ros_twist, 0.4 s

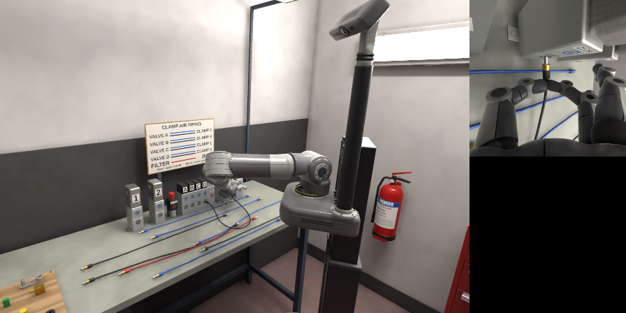R 509 -329 49, -1 -72 -70, -43 -63 65, 0, tips 0 -13 159, 30 93 177, 0 7 162, -30 93 177. Base. Camera 47 1106 720, 29 -92 -27, -95 -30 2

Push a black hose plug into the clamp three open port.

twist: {linear: {x: 0.005, y: 0.005, z: 0.000}, angular: {x: 0.00, y: 0.00, z: 0.00}}
gripper: {position: 0.000}
thumb: {thumb_x: 0.000, thumb_y: 0.005, thumb_z: -0.007}
index: {index_x: 0.000, index_y: 0.000, index_z: 0.000}
middle: {middle_x: 0.000, middle_y: -0.008, middle_z: -0.013}
ring: {ring_x: 0.000, ring_y: 0.000, ring_z: 0.000}
cmd_vel: {linear: {x: 0.000, y: 0.000}, angular: {z: 0.000}}
